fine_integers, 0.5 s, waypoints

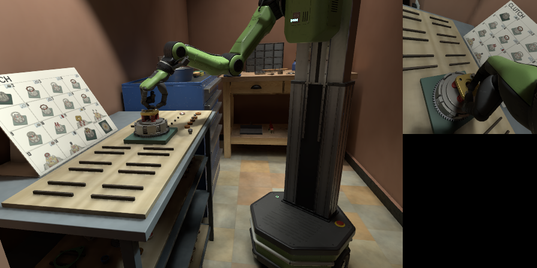R 691 -225 932, 0 0 -100, 98 -19 0, 1, tips 19 34 107, 19 54 108, 7 45 70, -10 41 62. Base. Camera 1144 554 1121, -62 -72 -31, -75 66 -5
69067,-22513,93244,-24153,-20029,-29,52,1862,3406,10693,1869,5441,10829,676,4474,7028,-1015,4150,6163,0,0,0

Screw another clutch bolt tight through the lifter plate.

69114,-22469,93195,-24133,-20030,-21,399,1205,3319,10591,2476,5847,10723,672,4472,7036,-1012,4147,6084,4,0,6
